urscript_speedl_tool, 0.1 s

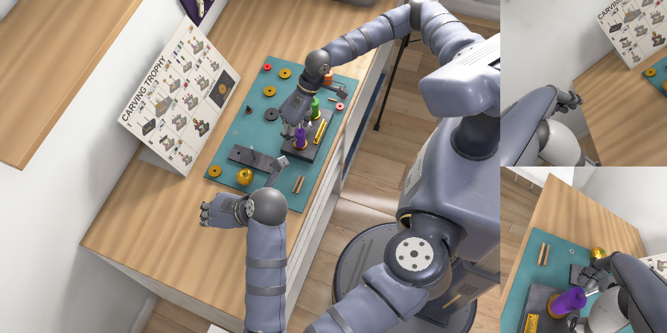R -14 1191 722, -1 100 -2, -70 -2 -71, 45, tips 14 17 124, 24 77 125, 6 77 125, -10 40 63, -21 39 57. L -160 952 362, 0 100 0, 91 0 -42, 96, tips 15 12 123, 21 -106 124, 4 -106 125, -13 -107 122, -28 -104 102. Base. Camera 2114, -12 88 45, 99 13 0

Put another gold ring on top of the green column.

speedl(in_tool([-0.164, -0.066, -0.066, 0.00, 0.00, 0.00]), a=5) # right
rq_move(117) # right
set_thumb([0.000, 0.000, 0.000]) # right
set_index([0.000, 0.000, 0.000]) # right
set_middle([0.000, 0.000, 0.000]) # right
set_ring([0.001, 0.002, 0.013]) # right
set_little([-0.005, 0.001, 0.014]) # right
speedl(in_tool([0.000, 0.000, 0.000, 0.00, 0.00, 0.00]), a=5) # left
rq_move(0) # left
set_thumb([0.000, 0.000, 0.000]) # left
set_index([0.000, 0.000, 0.000]) # left
set_middle([0.000, 0.000, 0.000]) # left
set_ring([0.000, 0.000, 0.000]) # left
set_little([0.000, 0.000, 0.000]) # left
set_base([0.000, 0.000, 0.00])
